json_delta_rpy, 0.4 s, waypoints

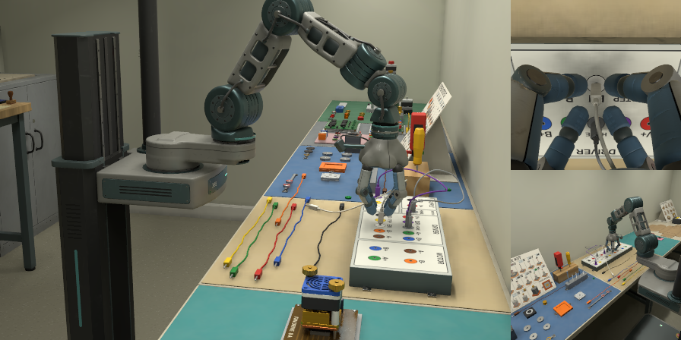R 594 -118 89, 0 0 -100, 70 71 0, 30, tips 0 -25 157, 25 0 157, 0 24 158, -24 0 158. Base. Camera 618 -1551 525, -21 95 -24, 98 22 1

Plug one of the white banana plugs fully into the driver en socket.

{"arm": {"position": {"x": 0.0, "y": -0.1, "z": 0.1}, "rotation": {"roll": 0.0, "pitch": -0.1, "yaw": 0.0}, "grip": 0.11, "thumb": {"thumb_x": 0.0, "thumb_y": 6.1, "thumb_z": 0.0}, "index": {"index_x": -5.1, "index_y": 0.0, "index_z": 0.0}, "middle": {"middle_x": 0.0, "middle_y": -6.1, "middle_z": 0.0}, "ring": {"ring_x": 6.8, "ring_y": 0.0, "ring_z": 0.0}}}
